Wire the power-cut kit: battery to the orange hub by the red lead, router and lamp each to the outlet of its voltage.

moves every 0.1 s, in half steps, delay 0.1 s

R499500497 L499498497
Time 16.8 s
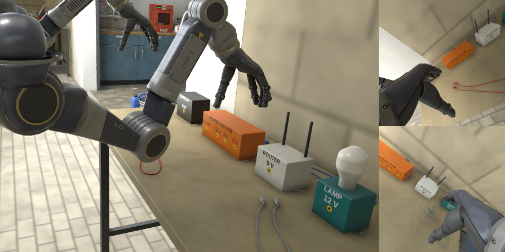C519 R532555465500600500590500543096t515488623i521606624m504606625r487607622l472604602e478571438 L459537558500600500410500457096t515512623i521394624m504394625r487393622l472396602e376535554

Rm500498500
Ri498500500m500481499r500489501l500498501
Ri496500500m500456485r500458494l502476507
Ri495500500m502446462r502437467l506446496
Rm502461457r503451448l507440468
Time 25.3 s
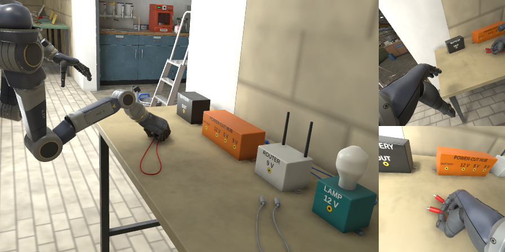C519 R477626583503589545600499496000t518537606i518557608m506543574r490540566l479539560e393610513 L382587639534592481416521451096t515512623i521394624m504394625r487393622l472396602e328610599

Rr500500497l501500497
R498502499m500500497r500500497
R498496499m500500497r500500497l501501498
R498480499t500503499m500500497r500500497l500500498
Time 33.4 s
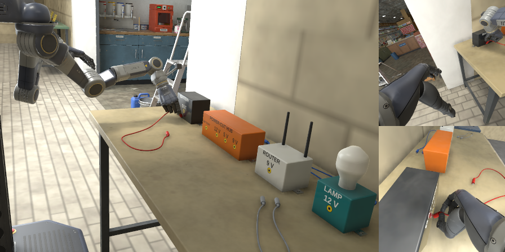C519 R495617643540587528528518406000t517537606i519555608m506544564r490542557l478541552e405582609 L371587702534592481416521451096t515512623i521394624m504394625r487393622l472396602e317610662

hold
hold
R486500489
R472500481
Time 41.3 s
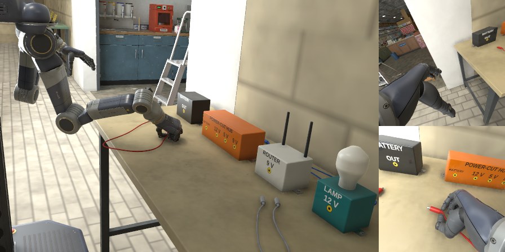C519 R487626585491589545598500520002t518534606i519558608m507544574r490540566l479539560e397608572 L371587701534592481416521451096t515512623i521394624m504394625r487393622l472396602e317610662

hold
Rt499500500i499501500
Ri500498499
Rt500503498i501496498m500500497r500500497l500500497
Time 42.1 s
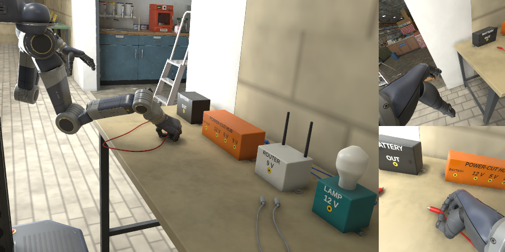C519 R487626585491589545598500520000t518535606i519555607m507544571r491540563l479539557e397608572 L371587701534592481416521451096t515512623i521394624m504394625r487393622l472396602e317610662

R498460499t499502500i500498500m500500497r499500497l500500498
R498452499r499501498l500501498
R501450498l500500499
R501460498i500498499r500501500
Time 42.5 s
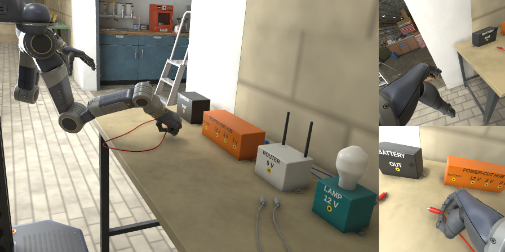C519 R487619585491589545598500520000t518535607i519555608m507544567r490540560l479540554e399607573 L371587701534592481416521451096t515512623i521394624m504394625r487393622l472396602e317610662

R498476499i500497499m500500501l500500501
R498488499
hold
hold
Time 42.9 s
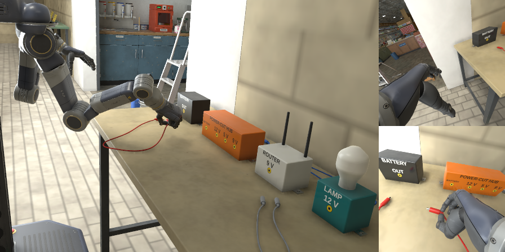C519 R487613585491589545598500520000t517535607i519554608m507544568r490541560l478540555e403606574 L371587701534592481416521451096t515512623i521394624m504394625r487393622l472396602e317610662

hold
hold
R499498497500512500500
R503496495500524500500
R504496493500536500500t500504498
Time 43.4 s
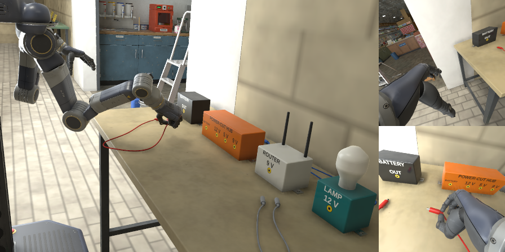C519 R487613585493589545599500516000t517535607i519554608m507544568r490541560l478540555e402606574 L371587701534592481416521451096t515512623i521394624m504394625r487393622l472396602e317610662

R505496491500544500500
R507496492498548499500
R510498492498548499500e473504510
R509498493500548500500
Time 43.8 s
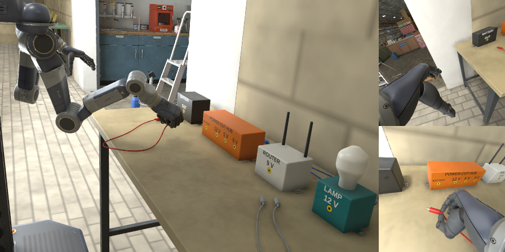C519 R490612583509589544598500480000t517535607i519554608m507544568r490541560l478540555e395608574 L371587701534592481416521451096t515512623i521394624m504394625r487393622l472396602e317610662

R509500493500548500500
R510502495499548502500m500500499
R512502496499548502500
R515502498500550500500
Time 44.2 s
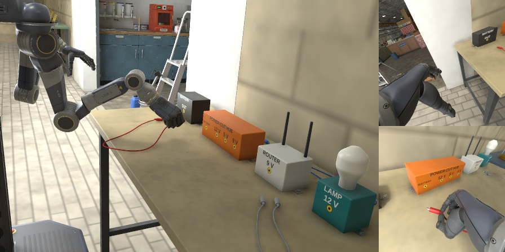C519 R492612581522589539587500450000t517535607i519554608m507544568r490541560l478540555e391608577 L371587701534592481416521451096t515512623i521394624m504394625r487393622l472396602e317610662

R517504499500550500500
R519506500499548502500
R522508499499548502500
R528510503500548500500
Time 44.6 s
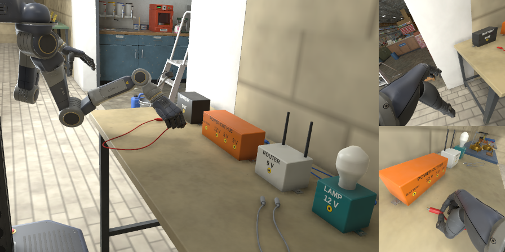C519 R497614581535590526559501419000t517535607i519554608m507544567r490541560l478540555e393605583 L371587701534592481416521451096t515512623i521394624m504394625r487393622l472396602e317610662

R535512507498544499500
R539514509498528499500
R536514510
R524510507
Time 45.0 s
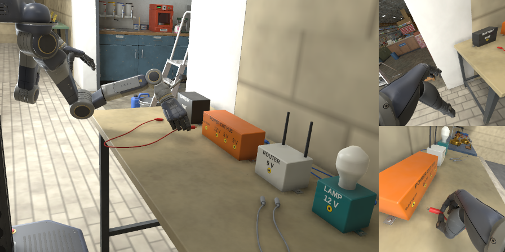C519 R506617582541590515536500407000t517535607i519554608m507544567r490541560l478540555e401599591 L371587702534592481416521451096t515512623i521394624m504394625r487393622l472396602e317610662

R511506504
hold
hold
hold
hold
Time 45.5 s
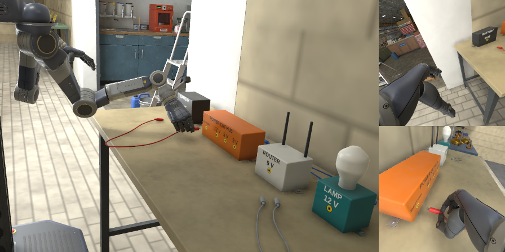C519 R508618583541590516536500407000t517535607i519554608m507544567r490541560l478540555e403598592 L371587701534592481416521451096t515512623i521394624m504394625r487393622l472396602e317610662

hold
R506498501
R514498504501500503500
R521498508
R523498509
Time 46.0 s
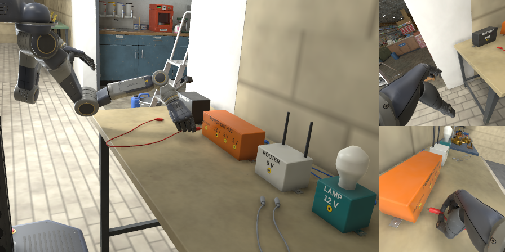C519 R511618584540590516536500407000t517535607i519554608m507544567r490541560l478540555e405597593 L371587701534592481416521451096t515512623i521394624m504394625r487393622l472396602e317610662

R516498508
R510498503
R506498501
R504498500
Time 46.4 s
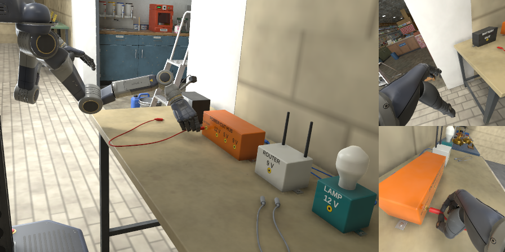C519 R514618586540590516536500407000t517535607i519554608m507544567r490541560l478540555e408594594 L371587702534592481416521451096t515512623i521394624m504394625r487393622l472396602e317610662

R505498503
R507498504
R507498504t501504498i501497499l500500499
R509498505t501505497i501496498m500500499r500501499
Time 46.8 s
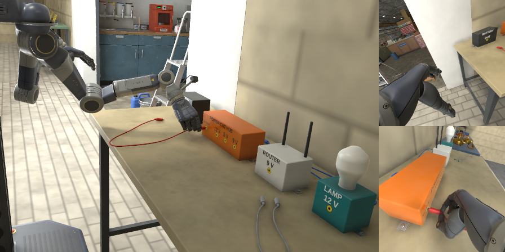C519 R515618586540590516536500407000t517535607i519554608m507544567r490541560l478540555e410593594 L371587701534592481416521451096t515512623i521394624m504394625r487393622l472396602e317610662

R510498506m500501498r500501498l500501498
R511498509t501506497i501495498m500501498r500501498
R513496510t501507497m500501498r500501498l500501498
R513496513i501494497m500500498r500501498
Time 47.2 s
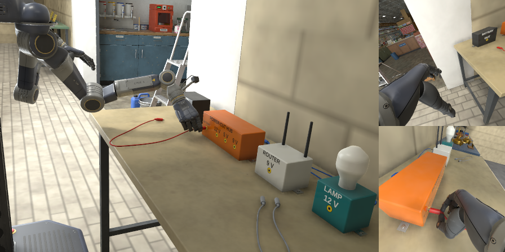C519 R516618586540591515535500406000t517535607i519555608m507545565r490542558l478541553e411593594 L371587701534592481416521451096t515512623i521394624m504394625r487393622l472396602e317610662

R515496514
R517496515
R517496515
hold
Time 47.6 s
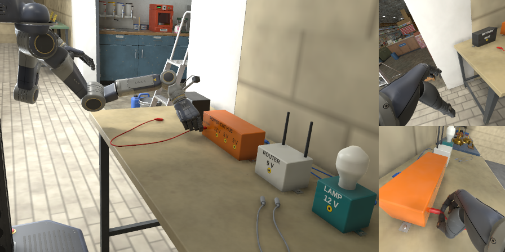C519 R517618587539591515535500406000t516536607i519555607m507545563r490543556l478542552e411592594 L371587701534592481416521451096t515512623i521394624m504394625r487393622l472396602e317610662

hold
hold
R508498507
R502498501
R498500499
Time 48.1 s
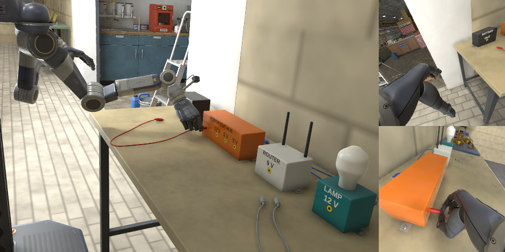C519 R517618587540590516535500406000t516536607i519555607m507545563r490543556l478542552e411592594 L371587701534592481416521451096t515512623i521394624m504394625r487393622l472396602e317610662

R496500500
R496498500
Rt502505497i501495498l501500499
Rt501503498i500497499l501500500
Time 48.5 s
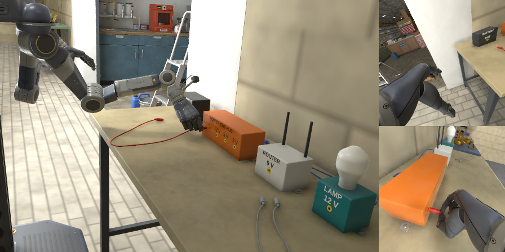C519 R516618587540590516536500407000t517536607i519554607m507545563r490543556l478542551e410593594 L371587702534592481416521451096t515512623i521394624m504394625r487393622l472396602e317610662

Rm500500502r500499501l501499501
Rr500499502l500499502
Rm500500503r500499502l500499502
Rt501503498i500498499r500499502
Rt501500499i500502500m499500502r500500503l500500502
Rt500498500i499507501m500498505r500500504l501498503
Rt500497500i499508501m500498505r500499503l501499505
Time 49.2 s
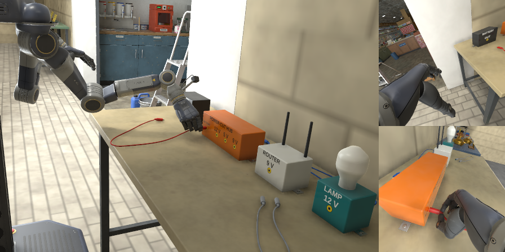C519 R516618587540590516536500407000t517535607i519554607m507544567r490541560l478540554e410593594 L371587702534592481416521451096t515512623i521394624m504394625r487393622l472396602e317610662

Rm500500503r500500502
Rm500500502r500500502
R495490497m500500502l500500502
R488474493m500500502r500500502
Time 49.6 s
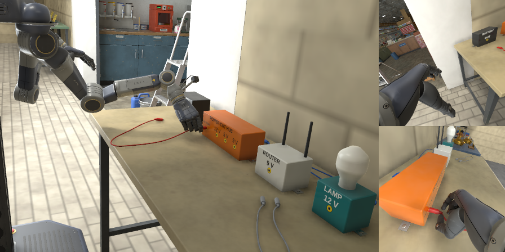C519 R516618587540590516536500407005t517532607i518562608m507543572r490541563l479539558e410593594 L371587701534592481416521451096t515512623i521394624m504394625r487393622l472396602e317610662

R475460487m500501502e487500511
R458450480r500499501
R453452477
R457464479r500499501
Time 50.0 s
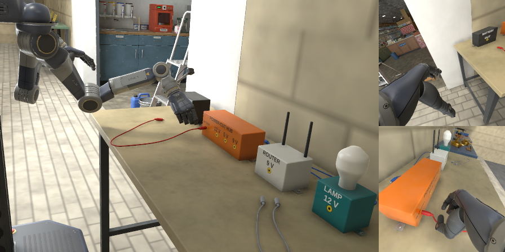C519 R509608583540590516536500407006t517532607i518562608m507544574r490541565l479539560e407593595 L371587702534592481416521451096t515512623i521394624m504394625r487393622l472396602e317610662

R462474482
R466478482
R473484486
hold
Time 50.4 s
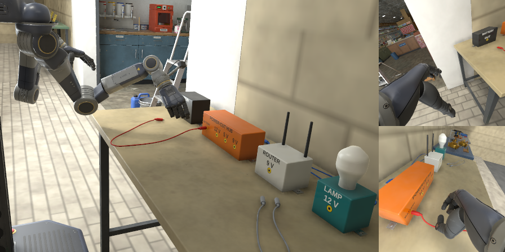C519 R502603579540590516536500407006t517532607i518562608m507544574r490540566l479539560e403596595 L371587701534592481416521451096t515512623i521394624m504394625r487393622l472396602e317610662

hold
R499500497
hold
Lm500501500
Li498500500m500515500r500508501l500501501
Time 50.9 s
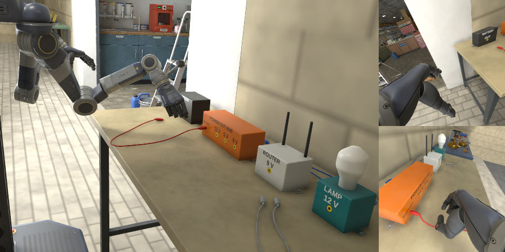C519 R501602579540590516536500407006t517532607i518562608m507544574r490540566l479539560e403596594 L371587701534592481416521451096t515512623i521394624m504394625r487393622l472396602e317610662

Li496500500m500547485r500538496l502520507
Li495500500m501554465r502562471l505552498
Lm502539454r502552450l507561471
Li498500500m502516466r503524452l505539452
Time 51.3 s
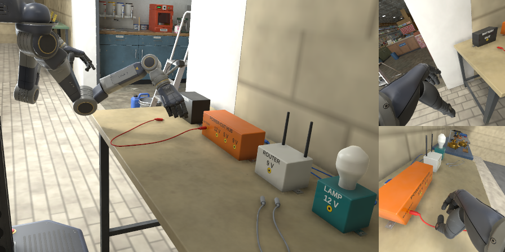C519 R501602579540590516536500407006t517532607i518562608m507544574r490540566l479539560e403596594 L371587701534592481416521451080t515512623i517394624m504441609r487436614l474422609e317610662

Ll502512465
Lr500500492l500499484
Lr500500498l500499496
Lm500500499l500499497 B500497500
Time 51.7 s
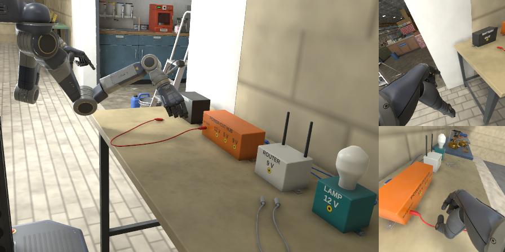C519 R501602579540590516536500407006t517532607i518562608m507544574r490540566l479539560e403596594 L371587701534592481416521451072t515512623i515395624m506456575r490460567l479462563e317610662

B500490500
B500480500
B500470500
B500460500
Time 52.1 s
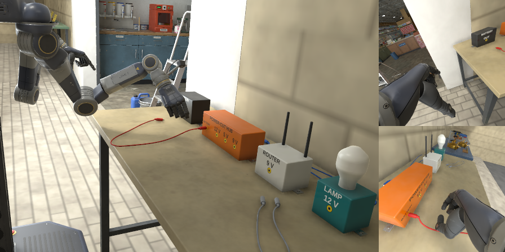C519 R502602576540590515536500407006t517532607i518562608m507544574r490540566l479539560e404596591 L373588698534592480416521451072t515512623i515394624m506456574r490460566l478461560e319610658

B500452500
B500445500
B500440500
B501437500
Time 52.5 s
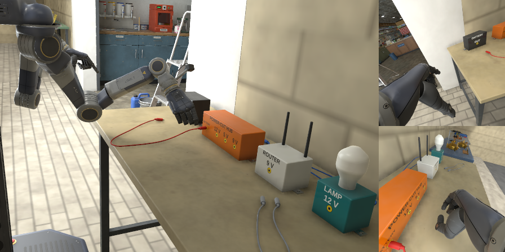C519 R510602560540590516536500407006t517532607i518562608m507544574r490540566l479539560e413596572 L380587682534592480416521451072t515512623i515394624m506456574r490460566l478461560e328610639

B501435500
B500434500
B500436500
B500439500
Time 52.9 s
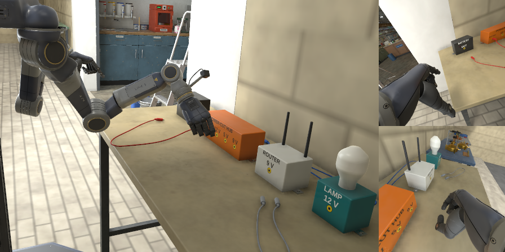C519 R524602531540590516536500407006t517532607i518562608m507544574r490540566l479539560e426596546 L394587653534592481416521451072t515512623i515394624m506456574r490460566l478461560e340610613

B500444500
B500450500
B500458500
B500467500
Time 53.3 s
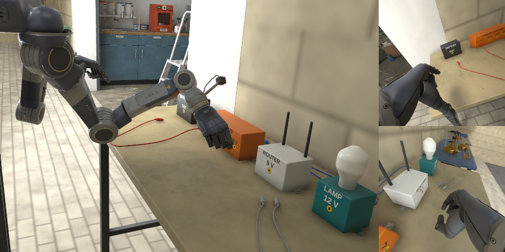C519 R535602507540590516536501407006t517532607i518562608m507544574r490540566l479539560e437596523 L405587630534592481416521451072t515512623i515394624m506456574r490460566l478461560e351610590

B500476500
B500486500
hold
hold
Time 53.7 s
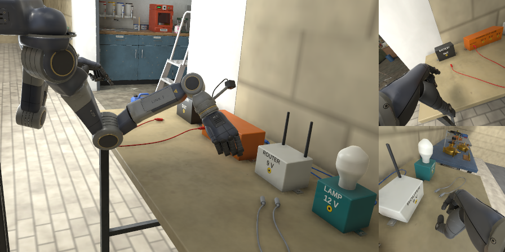C519 R540602497540590516536501407006t517532607i518562608m507544574r490540566l479539560e442596513 L410587619534592481416521451072t515512623i515394624m506456574r490460566l478461560e356610580

hold
hold
hold
hold
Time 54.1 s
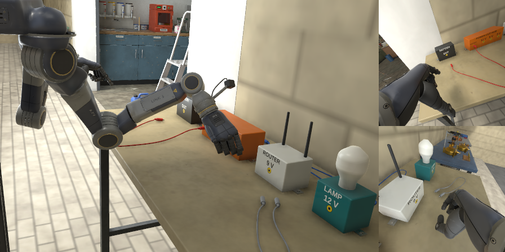C519 R540602498540590516536500407006t517532607i518562608m507544574r490540566l479539560e441596513 L410587620534592480416521451072t515512623i515394624m506456574r490460566l478461560e356610580

hold
hold
R485488493498488499500 L518506501497488501500t500494502i500506502
R470478484496476500500 L539512505496474502500t500488502i500511502e536510479
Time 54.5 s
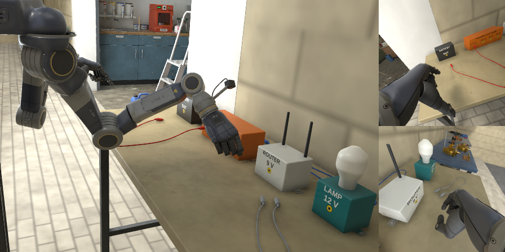C519 R540602498540590516536500407006t517532607i518562608m507544574r490540566l479539560e442596513 L410587620534592481416521451072t515512623i515394624m506456574r490460566l478461560e356610580

R458474477496466500500 L557514506495462501500t500489501i500512501e549512469
R453474474496456500500 L566518507492452502500t500490499i500511497e543508463
R450474475494450499500 L568520508492448502500t500492495i500510491
R450476475492450498500 L568520508492448502500t500490489i501513483
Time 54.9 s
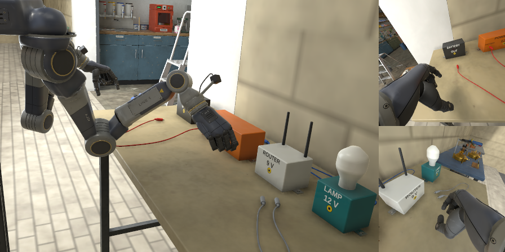C519 R531597494536591522558497419006t517532607i518562608m507544574r490540566l479539560e437601508 L422591622537592485432516429051t515499625i515409625m506456574r490460566l478461560e364612574

R452480476492450498500 L568520508493446500500t501489484i501510486
R452482476493452496500 L569522509494446499500t501490487i501509492
R449484476495452497500 L568524508492448498500t501488492i501509498
R447486475495450497500 L567526510492446498500t500490497i501512499
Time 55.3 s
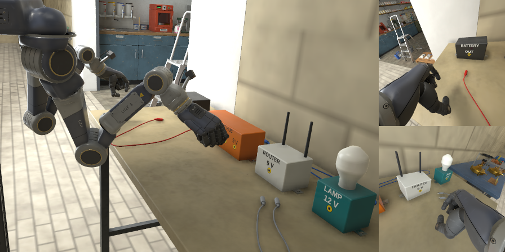C519 R520592489528591529584491446006t517532607i518562608m507544574r490540566l479539560e433606499 L437596624540591495465510407030t517485609i516424608m506456574r490460566l478461560e366612575

R447488475496450495500 L567530510493446496500t501489499i501511500
R444490473496450495500 L567532510492446493500i501505500
R439490473497450493500 L565538509492446493500t500495500i500503500
R439490473497454493500 L560542508494450494500t500499500e560476548
